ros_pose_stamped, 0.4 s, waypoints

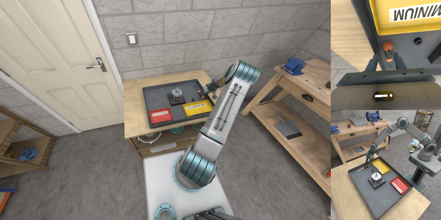R 625 -360 65, 43 -3 -90, -1 100 -4, 45. Base. Camera -13 139 756, 60 -13 -79, -21 -98 0
pose: {position: {x: 0.6246, y: -0.3604, z: 0.0654}, orientation: {x: -0.009, y: 0.975, z: -0.018, w: 0.222}}
gripper: {position: 0.0454}
base: {forward: 0.0000, left: 0.0000, turn_left: 0.000}

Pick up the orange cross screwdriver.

pose: {position: {x: 0.6310, y: -0.3623, z: 0.0589}, orientation: {x: -0.007, y: 0.976, z: -0.019, w: 0.219}}
gripper: {position: 0.0457}
base: {forward: 0.0002, left: 0.0000, turn_left: 0.001}
